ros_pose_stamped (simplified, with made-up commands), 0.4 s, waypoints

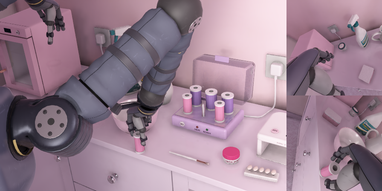R 472 -298 54, 0 0 -100, 86 51 0, 47, tips 15 15 124, 24 78 125, 6 78 125, -10 40 66, -21 39 59. L 611 -49 348, 0 0 -100, -100 0 0, 96, tips 15 12 123, 21 -106 124, 4 -106 125, -13 -107 122, -28 -104 102. Camera -589 -501 776, 87 14 -47, 11 -99 -9
right_pose: {position: {x: 0.4722, y: -0.2979, z: 0.0541}, orientation: {x: -0.497, y: -0.868, z: 0.000, w: 0.002}}
right_gripper: {position: 0.0475}
right_thumb: {thumb_x: 0.0150, thumb_y: 0.0154, thumb_z: 0.1244}
right_index: {index_x: 0.0236, index_y: 0.0778, index_z: 0.1254}
right_middle: {middle_x: 0.0062, middle_y: 0.0780, middle_z: 0.1254}
right_ring: {ring_x: -0.0100, ring_y: 0.0401, ring_z: 0.0658}
right_little: {little_x: -0.0208, little_y: 0.0391, little_z: 0.0595}
left_pose: {position: {x: 0.6108, y: -0.0493, z: 0.3481}, orientation: {x: 0.707, y: -0.707, z: 0.000, w: 0.000}}
left_gripper: {position: 0.0960}
left_thumb: {thumb_x: 0.0151, thumb_y: 0.0120, thumb_z: 0.1231}
left_index: {index_x: 0.0211, index_y: -0.1057, index_z: 0.1242}
left_middle: {middle_x: 0.0040, middle_y: -0.1062, middle_z: 0.1253}
left_ring: {ring_x: -0.0125, ring_y: -0.1069, ring_z: 0.1215}
left_little: {little_x: -0.0281, little_y: -0.1044, little_z: 0.1022}

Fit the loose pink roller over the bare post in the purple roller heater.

right_pose: {position: {x: 0.4725, y: -0.2982, z: 0.0548}, orientation: {x: -0.497, y: -0.868, z: 0.000, w: 0.002}}
right_gripper: {position: 0.0102}
right_thumb: {thumb_x: 0.0150, thumb_y: 0.0295, thumb_z: 0.1245}
right_index: {index_x: 0.0236, index_y: 0.0632, index_z: 0.1255}
right_middle: {middle_x: 0.0062, middle_y: 0.0634, middle_z: 0.1255}
right_ring: {ring_x: -0.0102, ring_y: 0.0405, ring_z: 0.0661}
right_little: {little_x: -0.0204, little_y: 0.0391, little_z: 0.0597}
left_pose: {position: {x: 0.6108, y: -0.0494, z: 0.3481}, orientation: {x: 0.707, y: -0.707, z: 0.000, w: 0.000}}
